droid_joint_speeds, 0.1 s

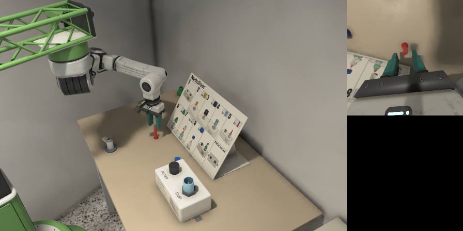R joints -56 76 105 126 -70 -86 -86, 632 -43 842, 0 0 -100, -23 97 0, 37. Torso joints 399. Base. Camera -74 -1001 1758, 53 61 -59, 73 -68 -5

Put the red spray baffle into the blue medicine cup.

[-0.10, -0.12, 0.15, -0.03, 0.17, 0.13, 0.08, 0.72, 0.001, 0.000, 0.000, 0.00]
